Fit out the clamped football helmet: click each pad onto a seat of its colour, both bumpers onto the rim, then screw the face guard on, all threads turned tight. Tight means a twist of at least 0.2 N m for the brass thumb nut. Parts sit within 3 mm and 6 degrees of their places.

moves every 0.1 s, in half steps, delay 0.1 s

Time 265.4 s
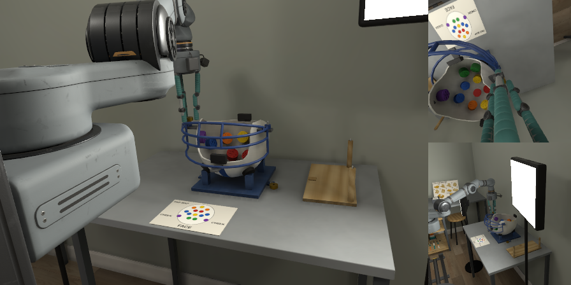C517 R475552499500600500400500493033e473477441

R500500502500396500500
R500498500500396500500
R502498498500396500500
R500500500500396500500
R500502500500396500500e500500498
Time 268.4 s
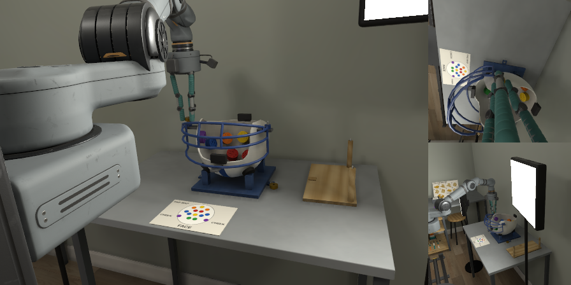C517 R475552500499600500456499590025e471470441

R498500498498606502495
R498500498500608502500
R498500498500606500500
R498500498500604502500
R498500498500604502500e506510499
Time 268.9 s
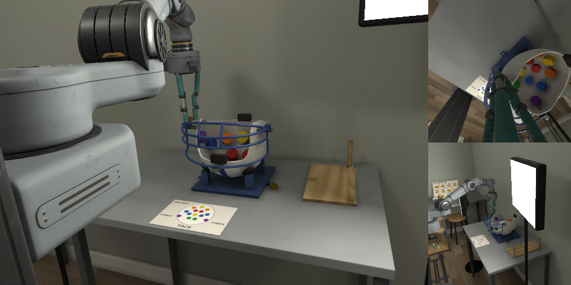C517 R475552500500600500552500586025e470470442

R498500498500606502500
R498500498500606502500
R498500498500604502500
R498500498500604500500
R498500498500604502500
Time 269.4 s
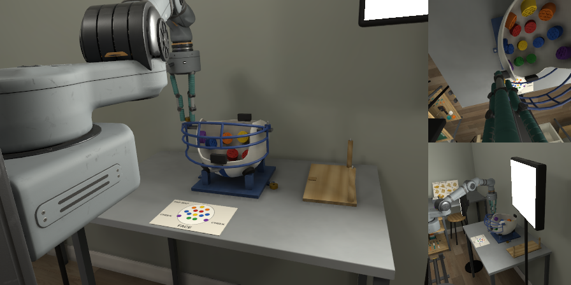C517 R475553500500600500600500503025e471471441

R498500498500604502500
R498500498500604500500e502508500
R500500500500604500500
R500500498500604502500
R500500498500606500500
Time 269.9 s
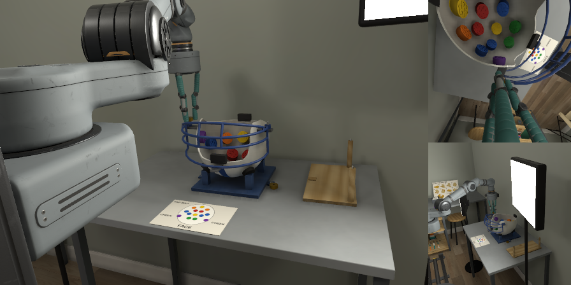C517 R475553500500600500557500418025e471472441

R500500498500606500500
R500500498500604500500
R500500498500604500500e502510498
R500500498500606500500
R500500498500606502500
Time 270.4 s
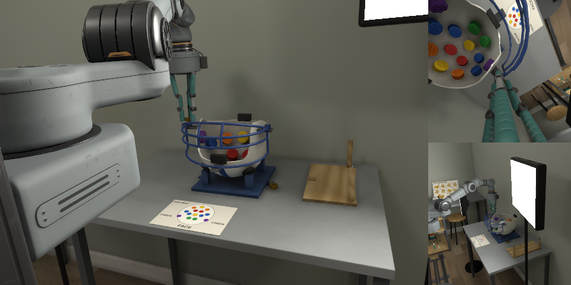C517 R475553500500600500462500408025e472474441

R500500498500604502500
R500500498500604500500
R500500498500604500500e502510498
R500500498500604500500
R501500496500598500500
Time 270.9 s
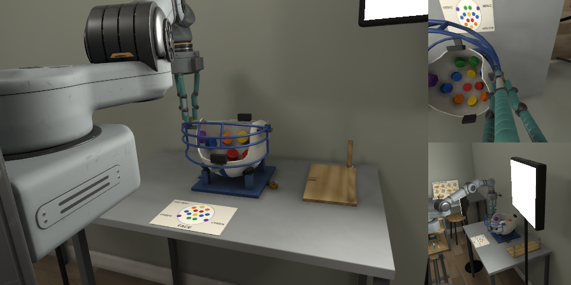C517 R475553500500600500402500482025e472475441

R501500496500560500500
R501500496500520500500
hold
hold
R501500496498496502510
R501500496498486502508
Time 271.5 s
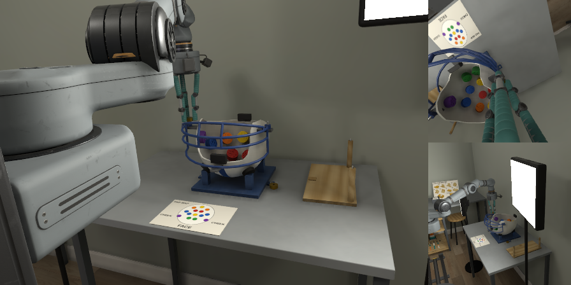C517 R475553500500600500402500519025e472476441

R501500496500452500500
R500500500500414498500
R500500500500396500500e500498502
R500500502500396500500
R502500500500396500500
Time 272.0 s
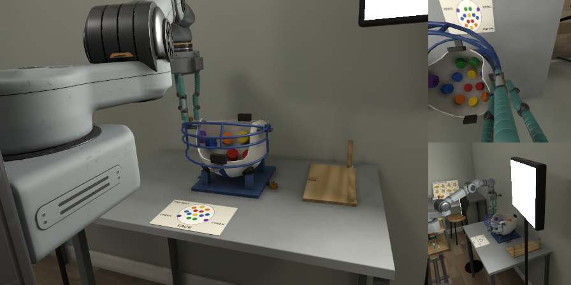C517 R475553500499600499407499464033e472475441

R500500500500394500500
R500500500500394500500
R500500500500396500500
R500500500500396500500
R500500500500396500500e500502498
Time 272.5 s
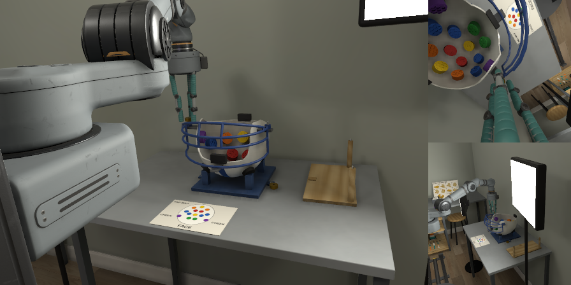C517 R475553500500600499471499404033e472473442

R500500500500396500500
R500500500500396500500
R500500500500396500500
R500500500500394500500
R500500500500394500500
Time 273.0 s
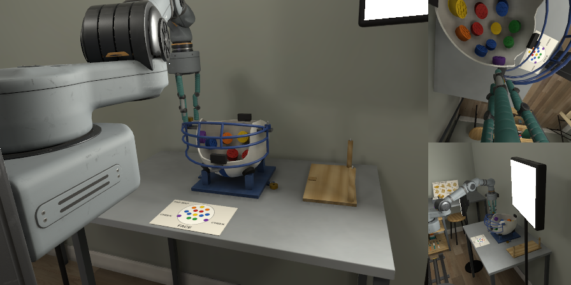C517 R475553500500600500571500430033e471472442

R500500500500396500500
R500500500500396500500
R500500500500396500500e502504500
R500500500500396500500
R500500500500396500500
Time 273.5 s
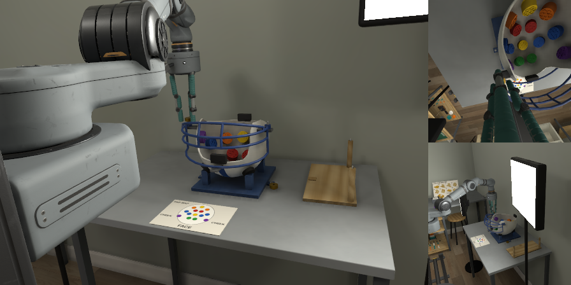C517 R475553500499600500597501522033e471471441

R500500500500396500500
R500500500500394500500
R500500500500396498500
R500500500500396498500
R498500500500394500500
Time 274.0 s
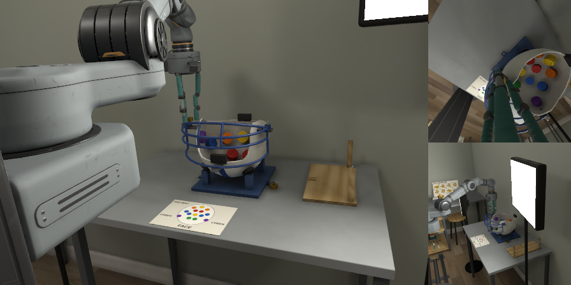C517 R475553500499600500534500594033e471470442

R500500500500396500500
R500500500500396500500e502506500
R502500500500404498488
R502500500500444498500
R498500500500492500500
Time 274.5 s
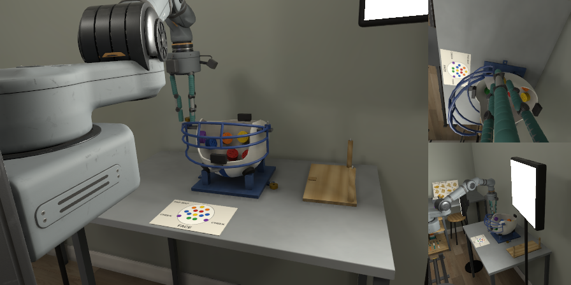C517 R475553500499600500441500581032e471470442

R498500500500546500500
R501500496500586502500
R501500496498602502500
R500500498498606502495
R499500496500606500500e502504498
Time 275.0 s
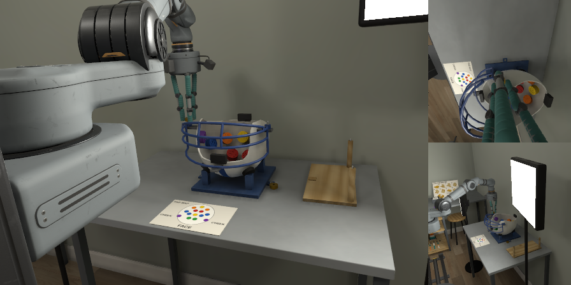C517 R475553500499600500482500598025e471470442

R499500496500606500500
R499500496500606502500
R498500498500606502500
R498500498500604502500
R498500498500606502500
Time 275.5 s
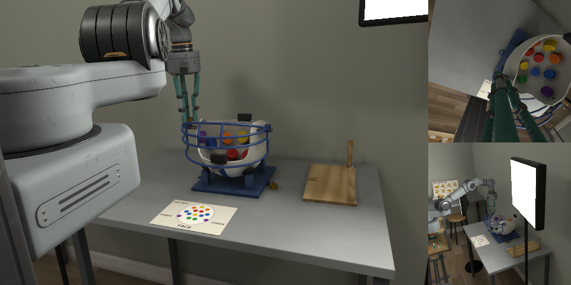C517 R475553500500600500574500568025e471471442

R498500498500606502500e504508499
R498500498500604502500
R498500498500604502500
R498500498500606502500
R498500498500604502500
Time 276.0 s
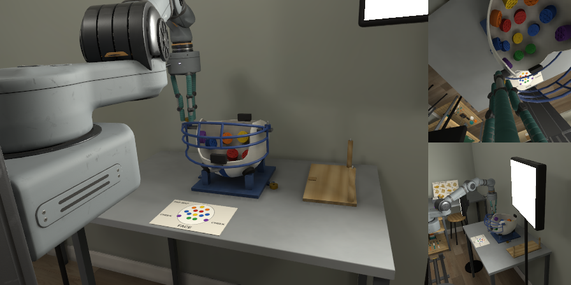C517 R475553500500600500597500475025e471472442

R498500498500604500500
R498500498500604500500e502508498
R498500498500604500500
R498500498500604500500
R498500498500606500500
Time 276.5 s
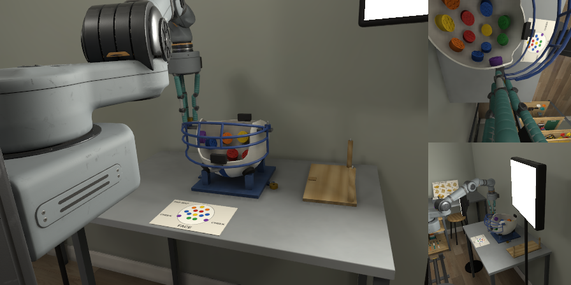C517 R475553500500600500541500409025e471473442

R500500498500606500500
R500500498500604500500e502508498
R500500498500604500500
R500500498500604500500
R500500498500606500500
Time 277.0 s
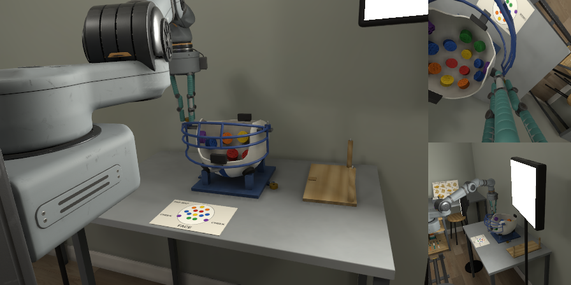C517 R475553500500600500437499422025e472474441

R500500498500606500500e504514499
R500500498500604500500
R500500498500596500500
R500500498500560500500
R500500498500522500500
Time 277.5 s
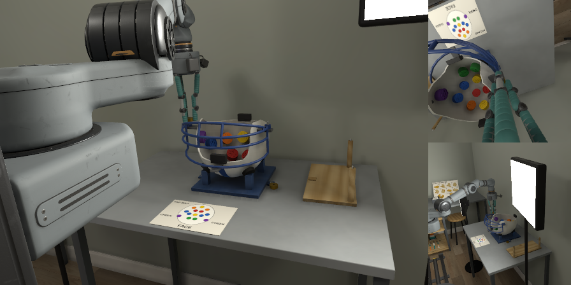C517 R475553500500600500400500508025e472477441

hold
hold
R500500498500496500510
R500500498500486500508
R500500498500452500500
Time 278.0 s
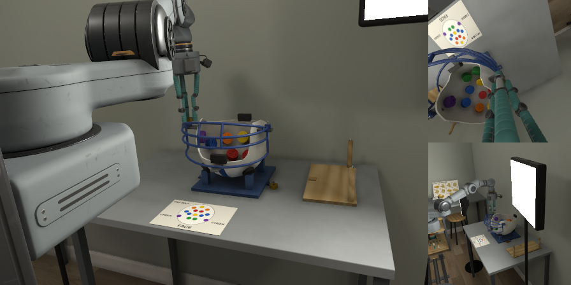C517 R475553500500600499402500517026e472477441

R500498500500418500500
R500500502500402500500
R502500502500398500500
R500500500500400500500
R500498500500400500500e500500498
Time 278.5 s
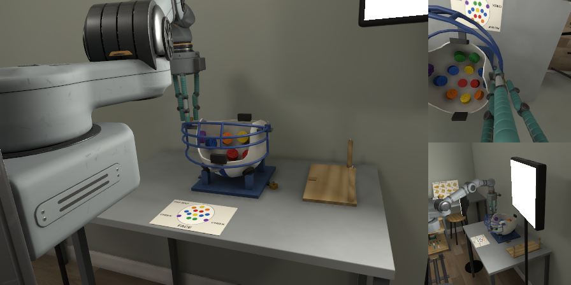C517 R475553500500600499415499448033e472475442

R500500500500400500500
R500500500500400500500
R500500500500400500500
R500500500500400500500
R500500500500400500500
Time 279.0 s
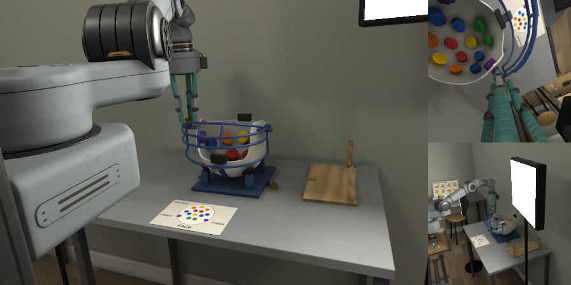C517 R475553500500600500494500400033e472473441

R500500500500400500500
R500500500500400500500
R500500500500400500500
R500500500500400500500e500500500
R500500500500400500500
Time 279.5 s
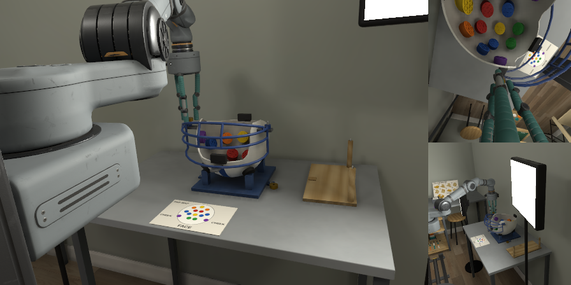C517 R475553500499600500578500437033e471471442

R500500498500400500500
R500500500500400500500
R500500500500400500500
R500500500500400498500
R500500500500400498500e500504500
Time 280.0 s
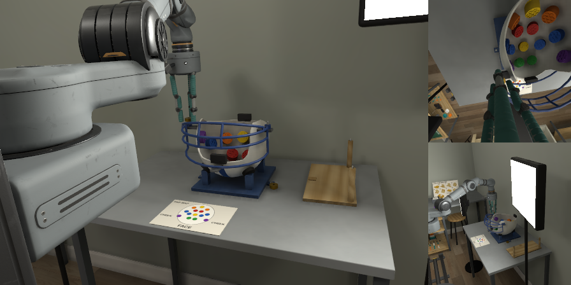C517 R475553500499600500598501518033e471471442

R498500500500400500500
R502500500500400500500
R500500500500408500488
R498500500498446500500
R500500500498492500500
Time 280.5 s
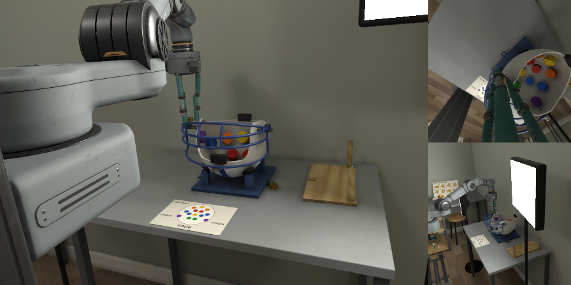C517 R475553500499600500535500594032e471470441

R500500500500546500500
R498500498500586500500
R498500498500602500500
R498500498500604500495e502506498
R498500498500604500500
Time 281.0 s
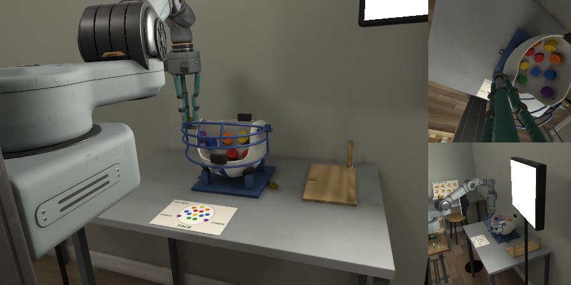C517 R475553500500600500573500568025e471470442

R498500498500604502500
R498500498500604502500
R498500500500604502500
R500500500500604500500
R500500500500604500500e502508498
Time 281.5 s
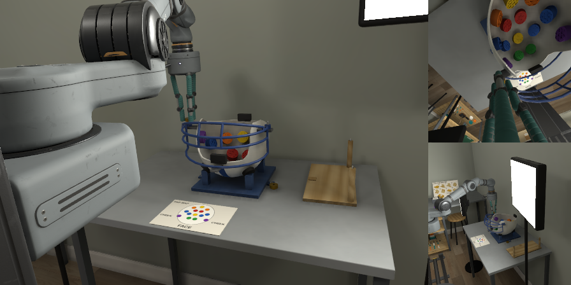C517 R475553500500600500597500476025e471471442

R500500500500604500500
R500500498500604500500
R500500498500604500500
R500500498500600500490
R500500498500590500500e503506496
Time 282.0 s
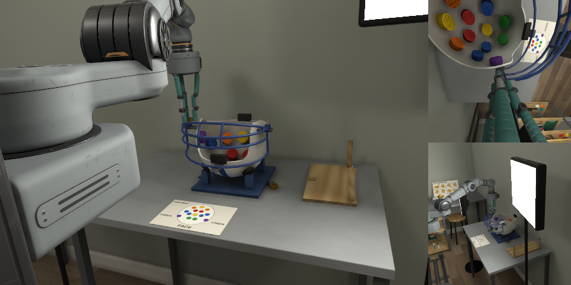C517 R475553500500600500542500409025e471472442

R500500498500578500500
R500500498500574500500
R500500498500572500500
R500500498500572500500
R500500498500568500500
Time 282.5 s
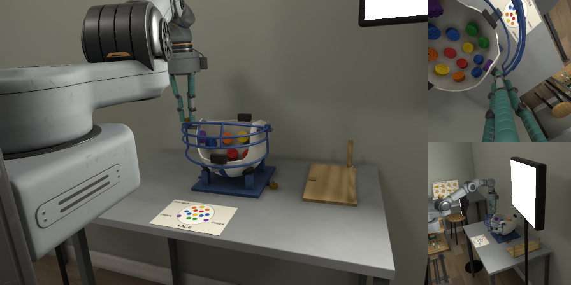C517 R475553500500600499459499409024e471474442

R500500498500542500500
R500500498500516500500
hold
hold
R501500496500534502500e507508497
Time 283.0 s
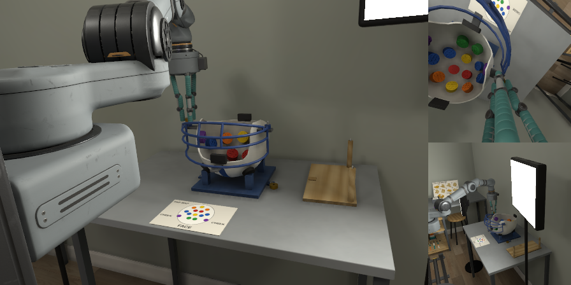C517 R475553500500600500433500426024e471474442

R501500496500560502500
R501500496500546500500
hold
hold
hold
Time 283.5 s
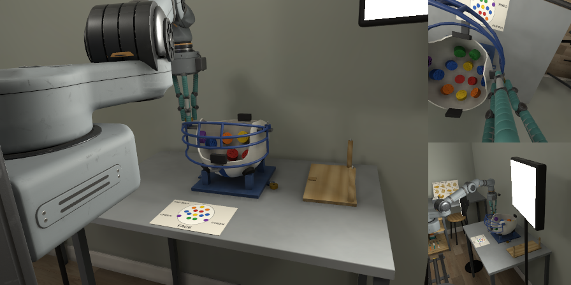C517 R475553500500600500415500447024e472475441

R499500496498502502510
R499500496498502502509
hold
hold
hold
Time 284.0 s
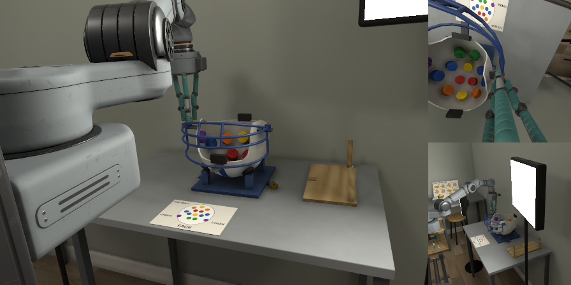C517 R475553500500600500415500448024e472475441

hold
hold
hold
R500494502
R500482502
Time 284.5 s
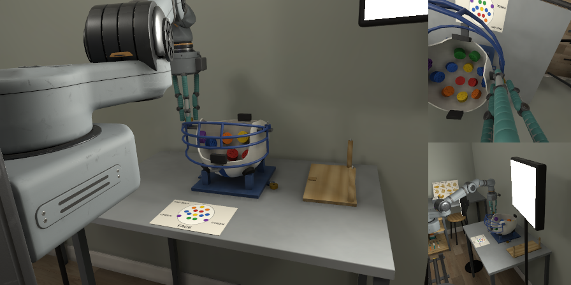C517 R475553499499600499414499449033e472475441

R502472500502500500500
R504466499
R520468489506502503500
R546474479511504506500
R574480465513504508500
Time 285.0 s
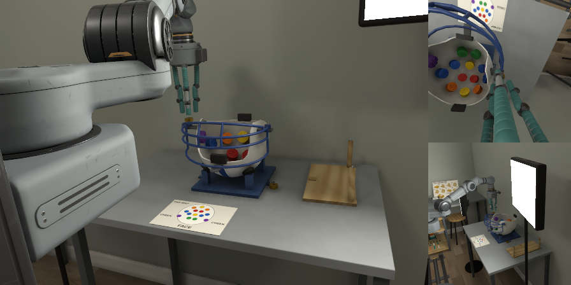C517 R475547499499600501414500449033e474470439

R590484457515504510500
R592490456515504510467e579478423
R592494456515504510500e576490425
R592498456515504510500
R594502454513506510500
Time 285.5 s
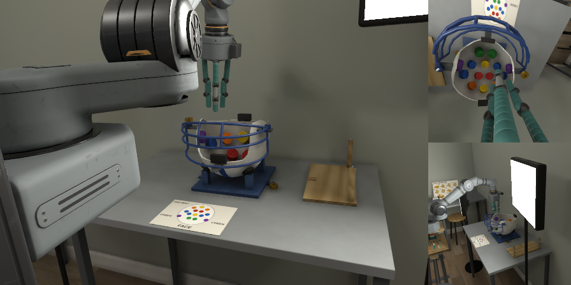C517 R499542488491598516412500453030e493463419

R594506454513506508500
R592510456515504508500
R592516456515504508500
R592522456515504508500
R589534461515504508500e560534451
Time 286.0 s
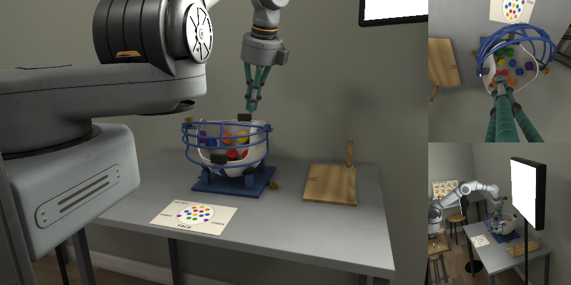C517 R525544475484594530410499457002e511463401

R586546467515506506500
R572564479515506506500
R554582494513504506500
R531594511511504506500
R508600526512504504500
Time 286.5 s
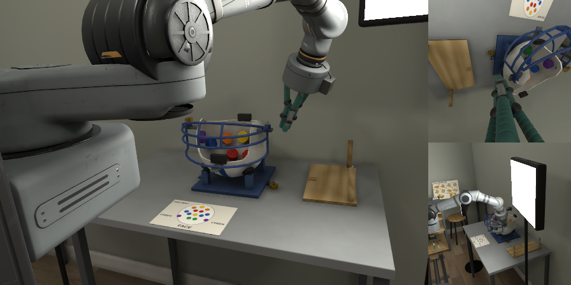C517 R545559467479588543408498460002e526476392

R491600531510502502500e504586513
R479596533508502501500
R470590534506502501500
R467582533506500501500
R472566526
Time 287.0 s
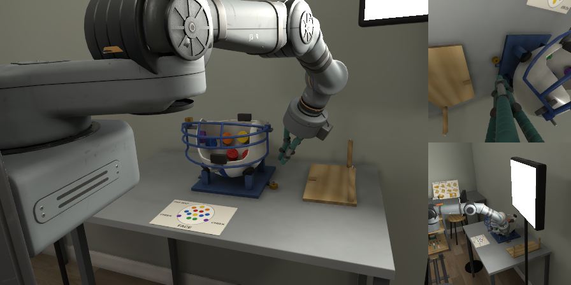C517 R544584474477583550408497462002e528498397

R477546519504500499500
R486526512
R493512505
hold
hold
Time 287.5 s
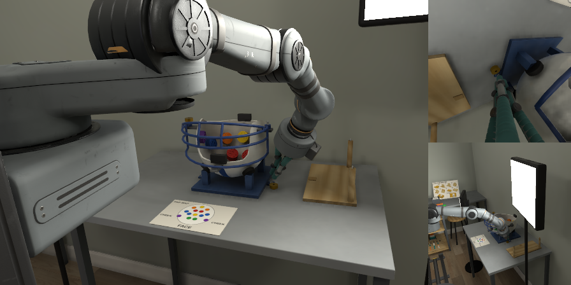C517 R539597479477582553408499462002e525507400

hold
R497510506
R496522510
R496524510
R497516508
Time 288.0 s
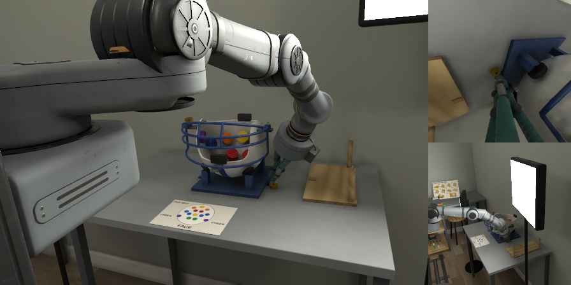C517 R538600480477582552408499461002e525509401

R497512504
R500512500
R506508487
R512508472
R518508460
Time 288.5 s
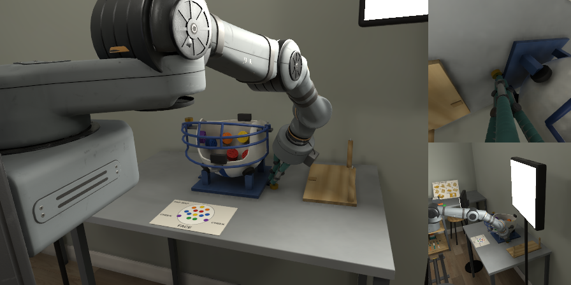C517 R538602481477582553408499462002e525511401

R517508458
R516508460
R514508460498500500500
R515508458
R517508458
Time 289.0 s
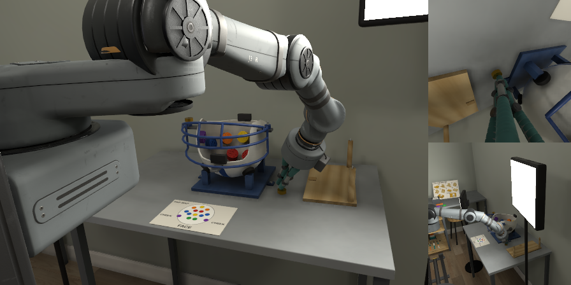C517 R543602470478581554407500462002e528510394

R516508460
R514506462
R508496475
R504484488e500490488
R500484500e497492495
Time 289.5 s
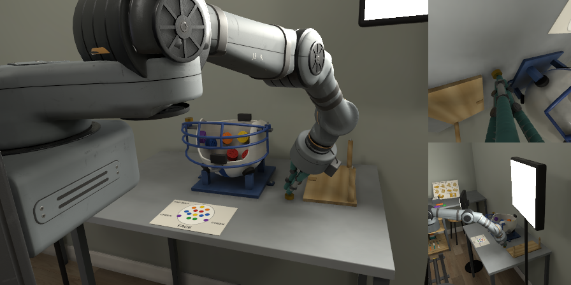C517 R546601462478582553407499462002e530508387

hold
hold
hold
hold
hold
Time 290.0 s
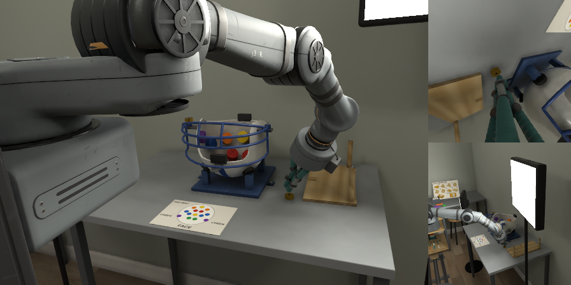C517 R546600462477582553408499462002e529507387

R500490500
R500480500
R498474500496498497500
R498476498491496495500
R501480496483492489500
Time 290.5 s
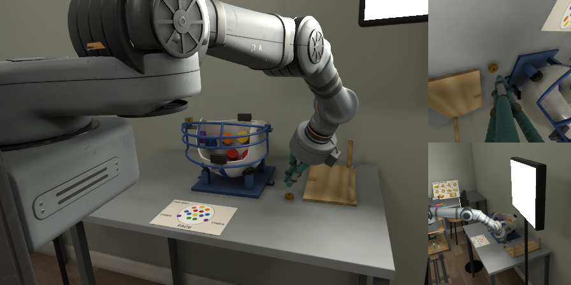C517 R546596462478582552408500461002e529503386

R501484496478488486540
R501486494474486484500
R499490494472486482500
R499498494471486481500
R499504496470484483500
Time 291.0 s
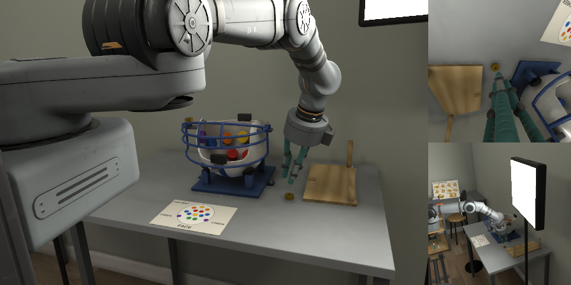C517 R546592460486594530413503450022e526492396

R500510498472486486500
R500512498476488486500
R498512498481490489500
R500510500487494494500
hold
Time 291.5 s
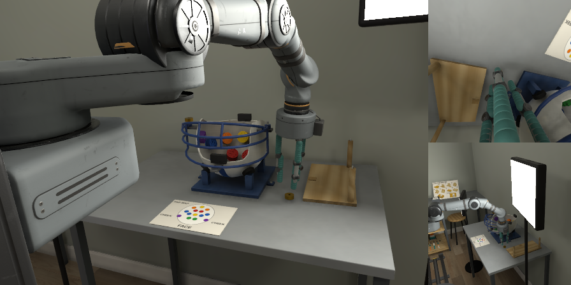C517 R546594459494599509419501441042e522491410

R500502500498498498500
hold
hold
R498516502502502498500
R497534504
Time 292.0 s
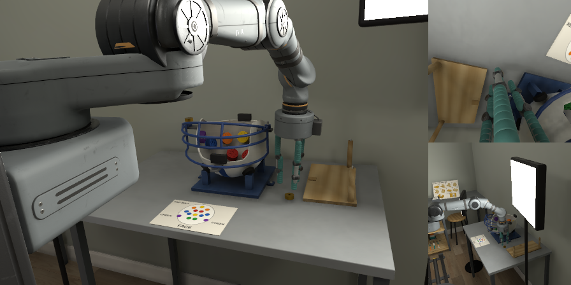C517 R546595459496600506420501440042e521492412

R498538502502502498500
R498532502
R498524502
R500516502
R500512500
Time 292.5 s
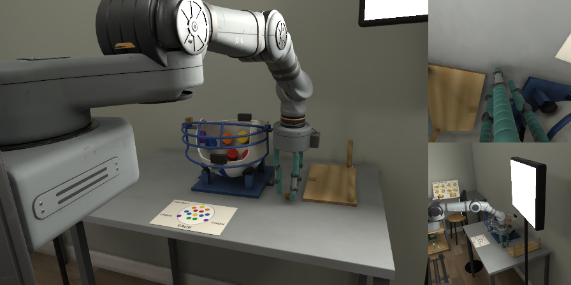C517 R545603460497600508420502441042e520498412

R500506500500500500470
R500502502
R500502502
R500502500
hold
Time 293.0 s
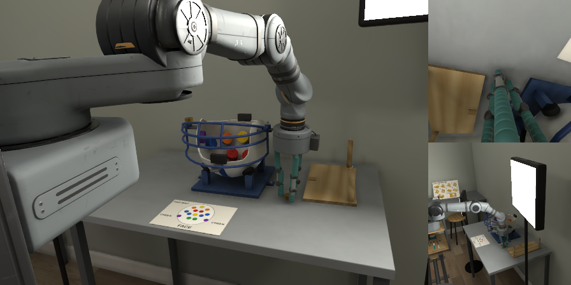C517 R545605460497600508420502441027e520500413

hold
hold
hold
hold
R500482500500498500500
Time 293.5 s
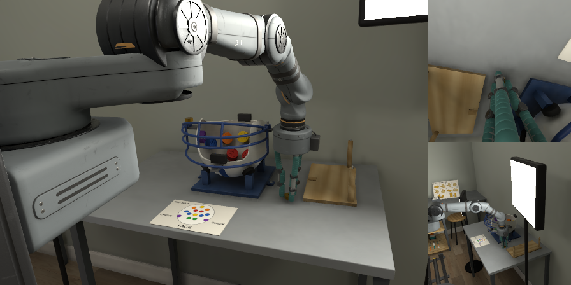C517 R545605460497600508420502441024e520500413

R502464500500494500500e500478490
R502446500500484498500
R502438502500476498500
R499430506498468500500
R498428510498464500500
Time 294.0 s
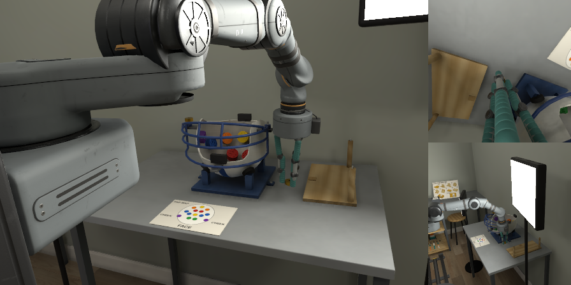C517 R545592460497600508429504430024e520492411

R498428512498464498500
R496432512498464498500
R494434513496464497500
R494436513496464497500
R494438515498464498500
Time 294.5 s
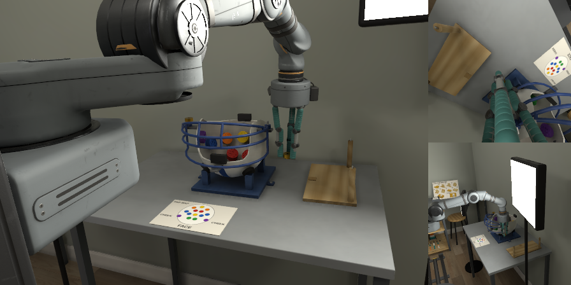C517 R545573464497600505458504410024e518480413

R494442515498464498500
R494444515498464498500
R490446515498464498500
R487448516498464498500
R485450518498464498500
